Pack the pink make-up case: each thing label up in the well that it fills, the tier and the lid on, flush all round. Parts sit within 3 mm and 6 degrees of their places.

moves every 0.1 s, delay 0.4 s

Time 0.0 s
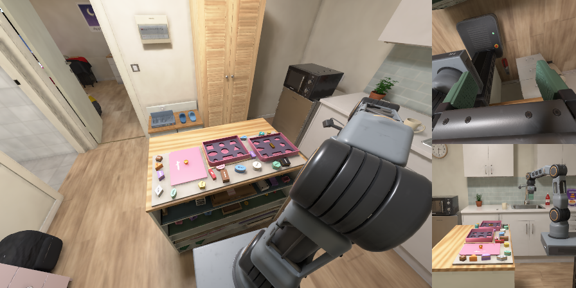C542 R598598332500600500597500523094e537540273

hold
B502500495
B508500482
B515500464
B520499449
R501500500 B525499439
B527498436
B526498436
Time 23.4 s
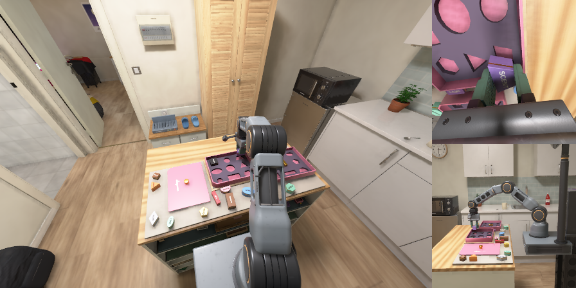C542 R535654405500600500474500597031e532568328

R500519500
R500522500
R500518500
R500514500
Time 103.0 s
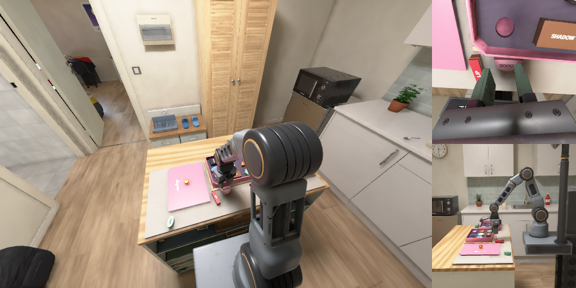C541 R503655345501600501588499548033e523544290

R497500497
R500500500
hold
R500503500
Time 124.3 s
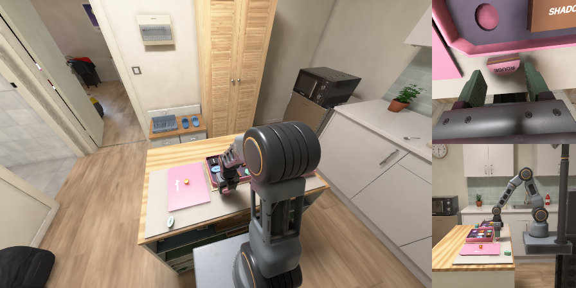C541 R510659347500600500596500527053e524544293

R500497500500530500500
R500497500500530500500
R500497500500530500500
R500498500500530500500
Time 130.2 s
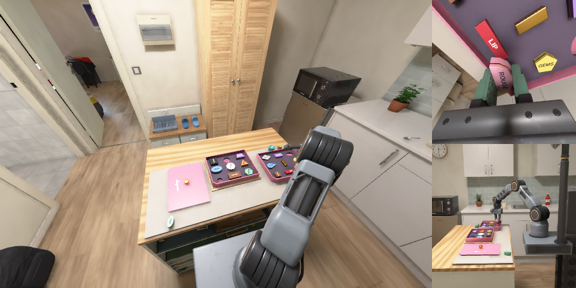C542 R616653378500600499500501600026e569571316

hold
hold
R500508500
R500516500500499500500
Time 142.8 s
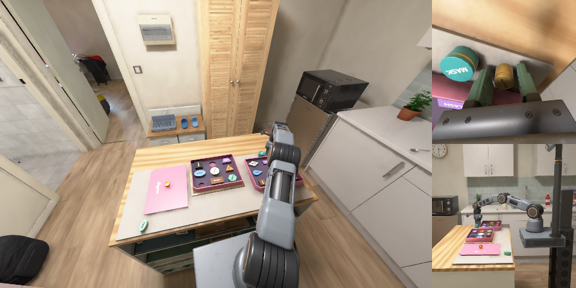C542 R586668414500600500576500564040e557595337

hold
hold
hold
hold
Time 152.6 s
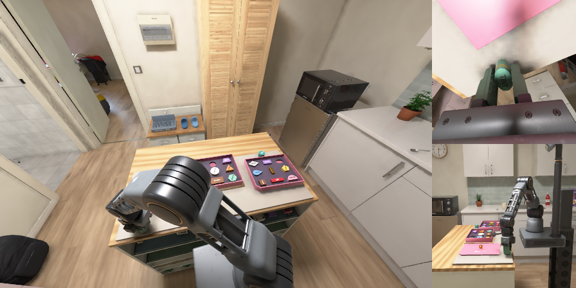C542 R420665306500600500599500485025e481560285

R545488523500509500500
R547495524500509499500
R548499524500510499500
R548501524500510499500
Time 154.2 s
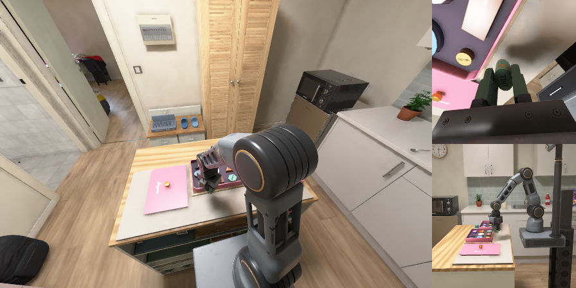C542 R495652344500600500577500437025e521543289

R548500525500510499500
R548501525500510499500
R548501526500510499500
R548500526500510499500
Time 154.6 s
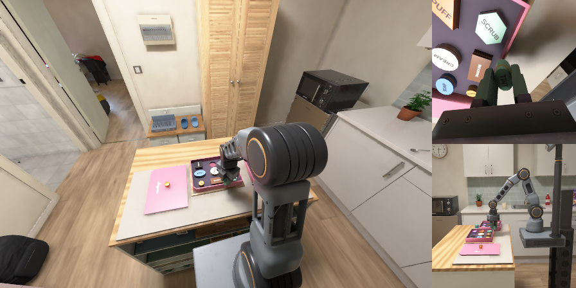C542 R516652355499600500567501426025e526544293

R548500526500510499500
R548500526500509500500
R549501526500509500500
R548501526501510499500
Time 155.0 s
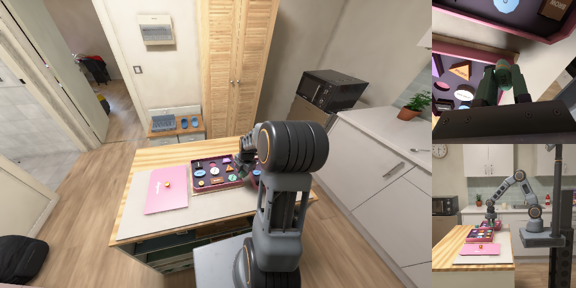C542 R537652366500600500555500416025e533548301

R548501526501510499500
R548500525500510500500
R549500526500510500500
R548501526500510499500
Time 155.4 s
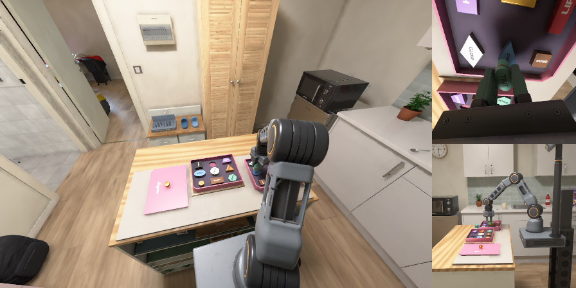C542 R558652377500600500542500409025e541553310

R544503523500509499500
R539505521501509499500
R531506516501508499500
R521507511500505500500
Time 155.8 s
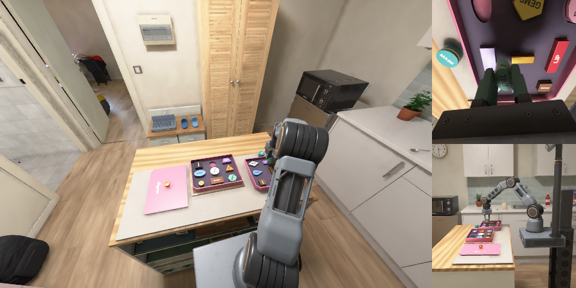C542 R582653389500600499526499403025e551563318

R510505506
hold
hold
R500500500
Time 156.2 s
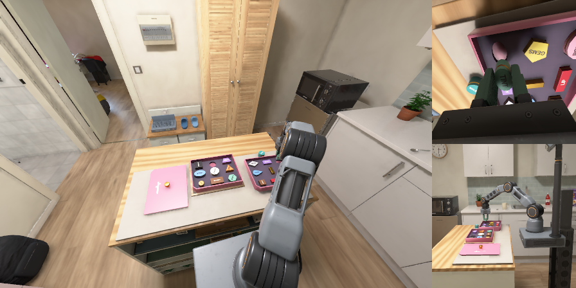C542 R593655395500600500517500401025e558572324

R500501501500501500500
R501508501
R501515502
R501518502
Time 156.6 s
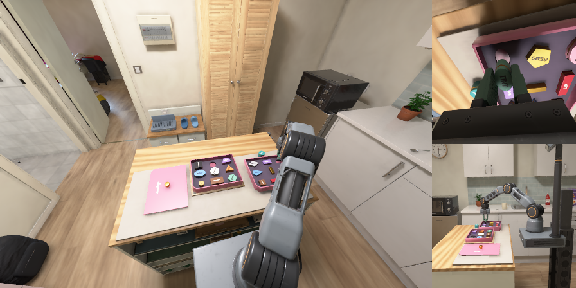C542 R594655395500600500517500401025e559573325

R500517501
R500514500
R500511499
R500506500
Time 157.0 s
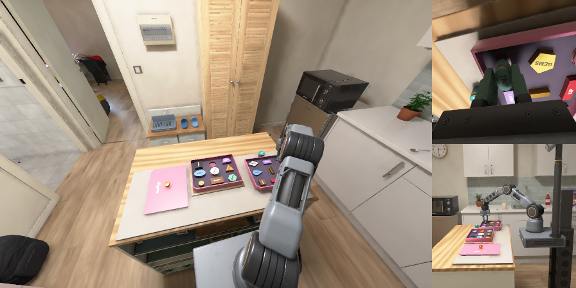C542 R594662396500600499516500401025e560576326

hold
hold
R500501500500500500510
R500501500500500500507
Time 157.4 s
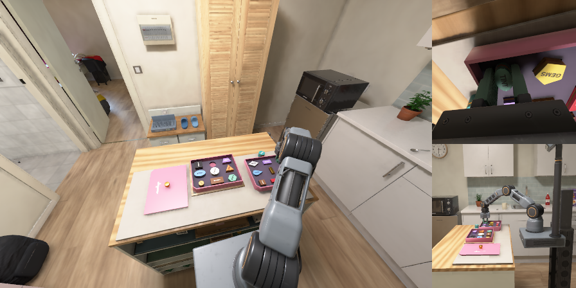C542 R594665396500600500516500401025e560578327

hold
hold
hold
hold
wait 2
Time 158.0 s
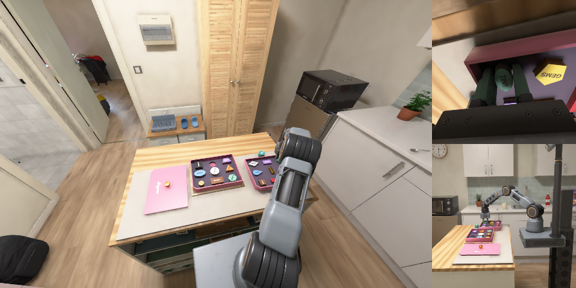C542 R594666396500600500516500401032e560578327

R500488500
R499477500500499500500
R495477503500495500500
R489485507500489500521
R484490512500483500500
R480493514500478500500
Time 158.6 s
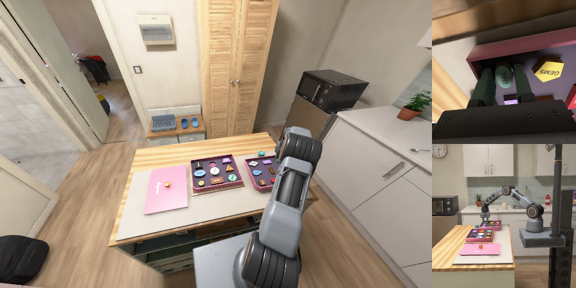C541 R594659396500600500517500402032e560576326

R478496515500474500500
R477498515500472500500
R477499515500472500500
R478500515500472500500
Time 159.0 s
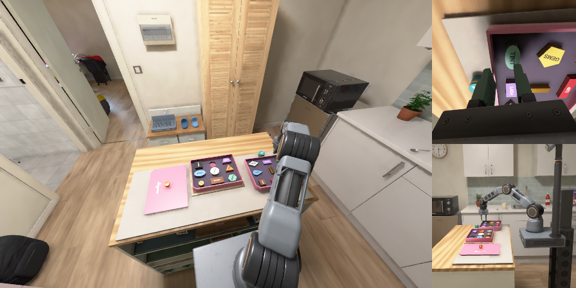C541 R587655401500600500540500408032e556575327

R479501514500473501500
R481501513500475501500
R486502510500480500500
R490503507500485500500
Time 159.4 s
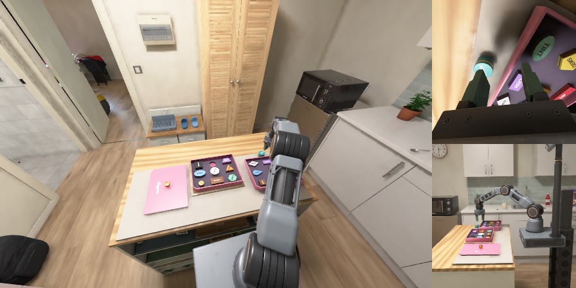C542 R576655408500600500578500437053e552577331

R495501504500492500500
hold
hold
hold
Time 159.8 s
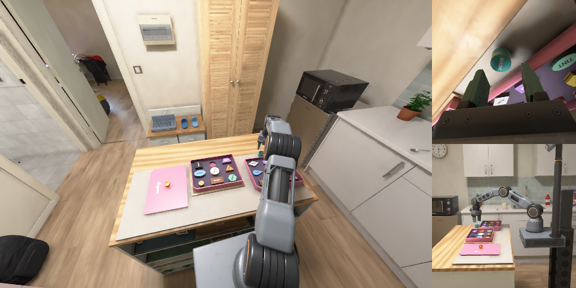C542 R571656412500600500591500460053e549580333

R500501500500496500500
R500502499500492500500
R500503499500491500500
R500504500500491500500
R500515500
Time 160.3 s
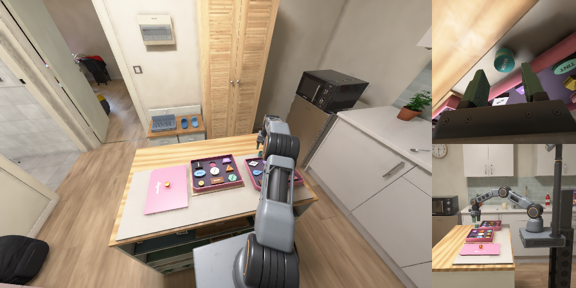C542 R570656412500600500593500462053e549581334

R500526500
R500526500
R500518500
R500509500
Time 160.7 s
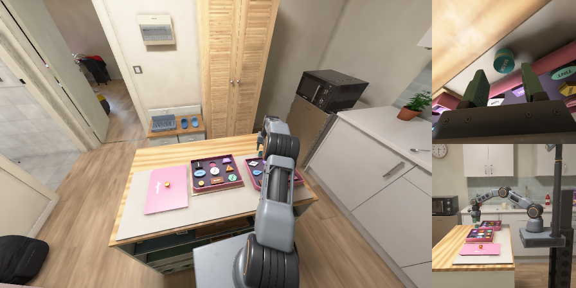C541 R570658412500600500597500475053e549582334

hold
hold
R500500500500499500475
hold
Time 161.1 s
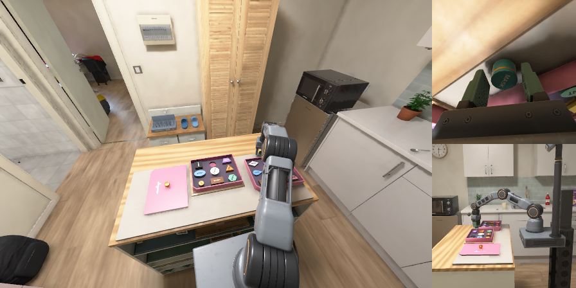C542 R570668412500600500597500475053e550586336

hold
hold
hold
hold
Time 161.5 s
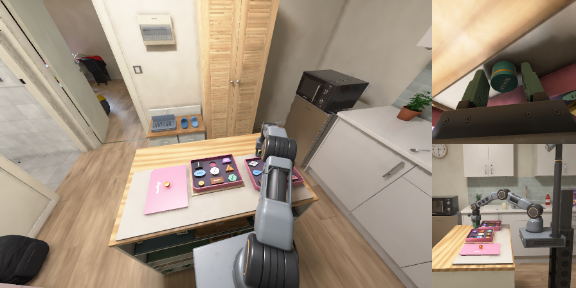C542 R570668412500600500597500476053e550586336

hold
hold
R500494500
R499487500
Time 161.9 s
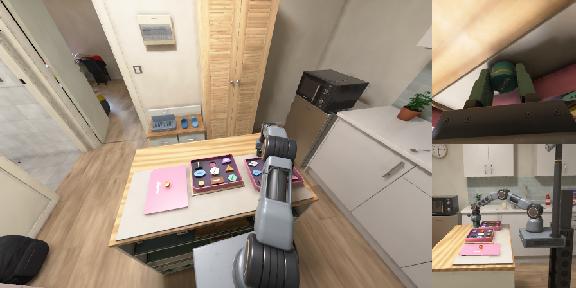C542 R570668412500600500597500476037e550586336

R493477498
R485472496500499500500
R472473492500497500500
R462479489500496500500
R455486488500496500500
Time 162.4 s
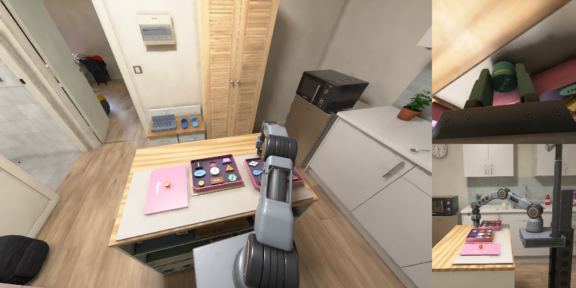C542 R568661411500600500597500476037e548582334

R453493488500496500500
R453498488499496501500
R453500488499495501500
R452500487500495500500
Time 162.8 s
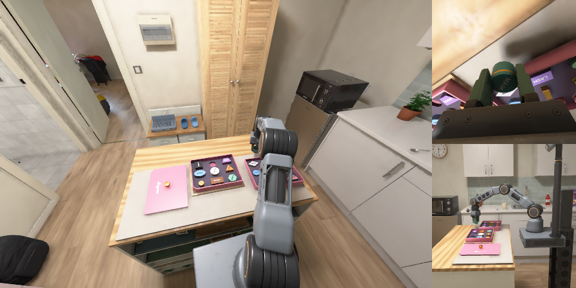C541 R554653408501600500598499481037e541571329

R452500487500495500500
R452500488500496500500
R452500488500496501500
R453500487500495501500
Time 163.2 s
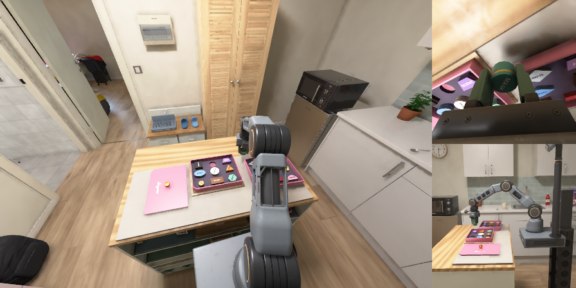C542 R530652401501600500599499489037e531565325

R454500487500495500500
R456502489500496500500
R461504490500496500500
R471506492
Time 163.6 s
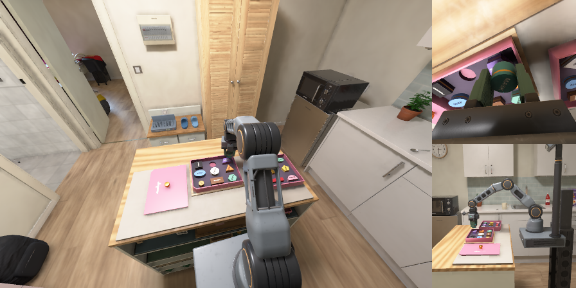C541 R509653396500600500600500495037e523563322

R480506495500498501500
R490504498
hold
R500500500
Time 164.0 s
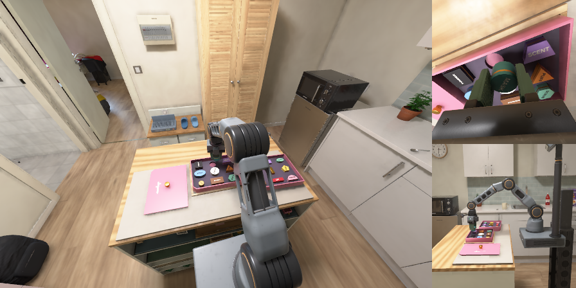C542 R495654392501600500600499500037e515563321

hold
R500502500
R501511500
R501520499
R500521500
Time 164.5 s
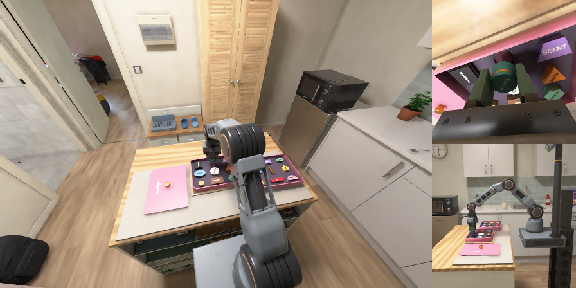C542 R492655392500600500600500501037e514563321

R500517500
R500513500500499500500
R500510500
R500506500
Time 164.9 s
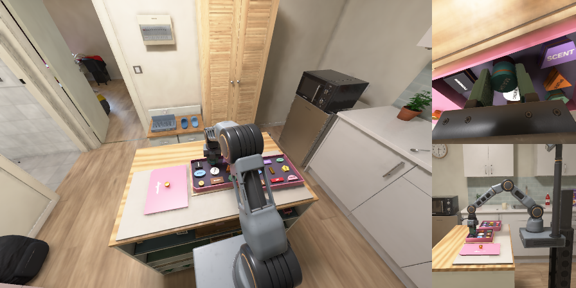C542 R492662392500600500600500501037e513566323

hold
hold
R500500500500500500510
R500500500500500500509
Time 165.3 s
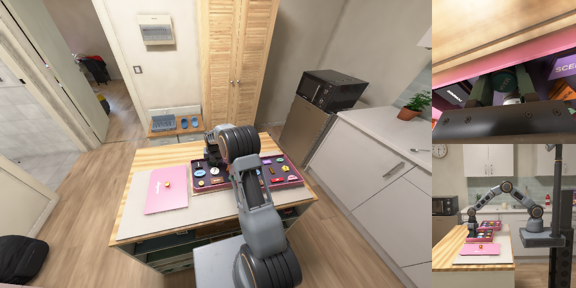C542 R492667392500600500600500502037e513568325

hold
hold
hold
hold
hold
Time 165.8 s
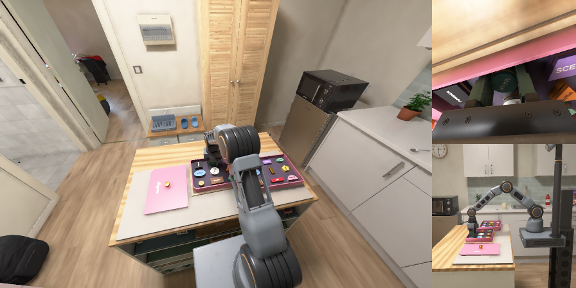C542 R492667392500600500600500502046e513568325

hold
R500494500
R500488500
R500484500
R501481500500500500486
R508475499
R517471497
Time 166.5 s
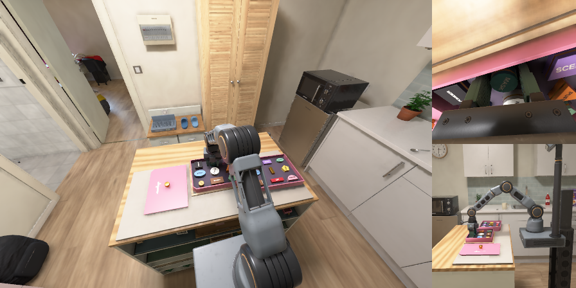C542 R492665392500600500600500502046e513567324

R530473494500499500500
R541480492499498500500
R548488492499497500500
R550495491
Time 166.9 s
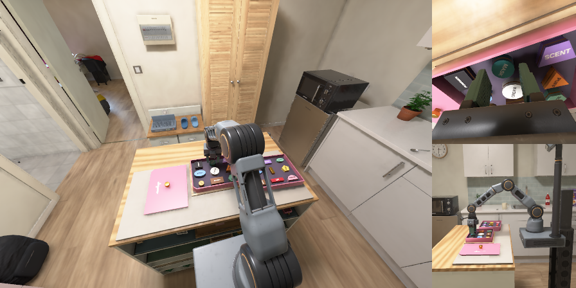C542 R494655391500600501600500502044e516561319

R550499491500498499500
R550500491500497499500
R551500491500497500500
R551500491500498500500
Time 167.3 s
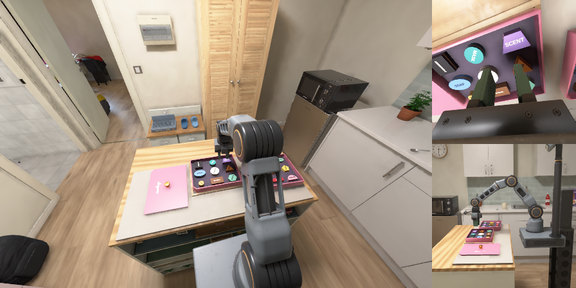C542 R513648388500600500600500505032e525555314

R550500491500498500500
R550500491500498499500
R550500491500497499500
R549500491
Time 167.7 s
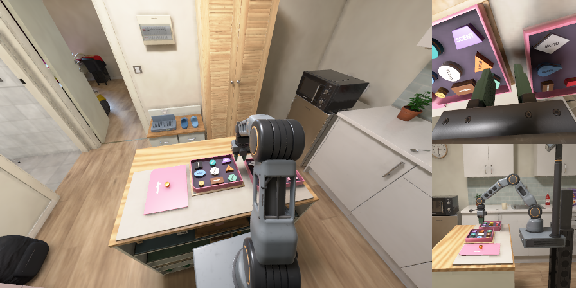C542 R535648384499600500600500509032e533553311

R546500492499498500500
R541500493499498500500
R533500494500498499500
R524500496
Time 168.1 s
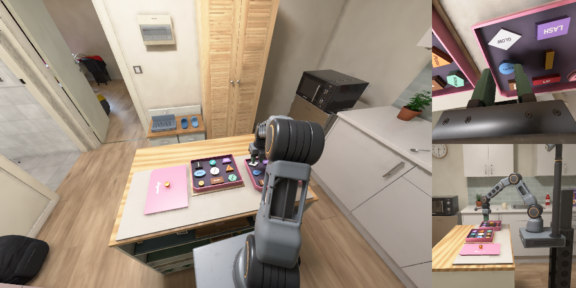C542 R557647380500600501599500513032e542553309

R512500498
hold
R500500500
hold
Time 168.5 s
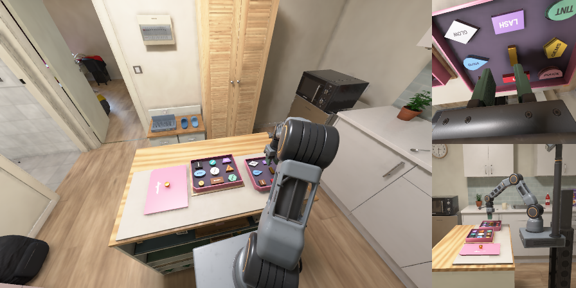C541 R575647377500600500599500516032e547554309

R500502500
R500515501
R500529501
R500533500
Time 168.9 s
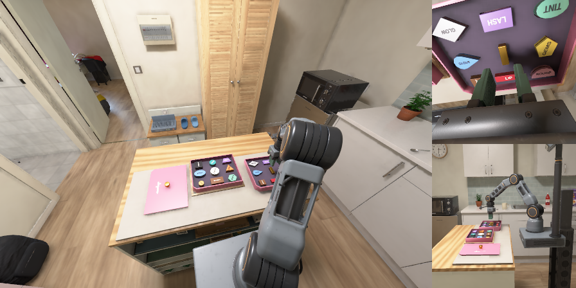C542 R576648376500600500599500516032e548554309

R500529500
R500522500
R500516500
R500508500
